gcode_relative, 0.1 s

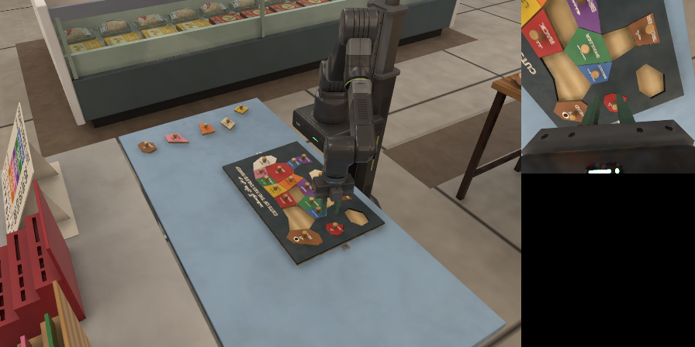R 417 480 67, 0 0 -100, -94 35 0, 28. Base. Camera 1014 1163 945, -36 -68 -64, -88 48 -1

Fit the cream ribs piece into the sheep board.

G91 G1 X1.4 Y-24.1 Z0.6 A0.1 B0.0 C-0.8 S28.1
